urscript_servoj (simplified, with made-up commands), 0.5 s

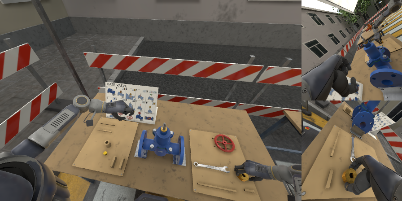R joints 76 44 -61 38 75 -85 -119, 363 -480 750, 0 0 -100, 35 94 0, 43, tips 15 17 124, 23 74 125, 6 75 125, -10 40 63, -21 39 57. L joints 75 60 -88 87 120 -60 -74, 479 200 998, 17 -42 -89, -33 83 -45, 13, tips 18 -27 107, 17 -67 107, 6 -43 74, -10 -40 66, -22 -39 59. Torso joints 651. Base. Camera 114 13 1515, 70 12 -70, 17 -99 0
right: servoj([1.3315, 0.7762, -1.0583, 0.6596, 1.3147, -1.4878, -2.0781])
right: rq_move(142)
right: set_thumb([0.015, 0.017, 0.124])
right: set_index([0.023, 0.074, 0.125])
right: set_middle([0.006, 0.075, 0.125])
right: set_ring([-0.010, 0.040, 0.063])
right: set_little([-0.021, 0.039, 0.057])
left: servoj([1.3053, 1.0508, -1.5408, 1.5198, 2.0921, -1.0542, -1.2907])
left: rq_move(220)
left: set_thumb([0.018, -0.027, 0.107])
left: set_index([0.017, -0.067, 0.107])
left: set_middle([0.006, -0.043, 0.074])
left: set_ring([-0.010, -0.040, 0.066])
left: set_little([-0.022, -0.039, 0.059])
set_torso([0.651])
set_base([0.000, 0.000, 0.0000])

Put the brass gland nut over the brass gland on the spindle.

right: servoj([1.3511, 0.7764, -1.0592, 0.7038, 1.3071, -1.5090, -2.0506])
right: rq_move(182)
right: set_thumb([0.016, 0.037, 0.121])
right: set_index([0.023, 0.063, 0.123])
right: set_middle([0.006, 0.064, 0.122])
right: set_ring([-0.010, 0.041, 0.058])
right: set_little([-0.021, 0.040, 0.053])
left: rq_move(219)
left: set_ring([-0.010, -0.040, 0.065])
set_base([0.000, 0.000, 0.0002])
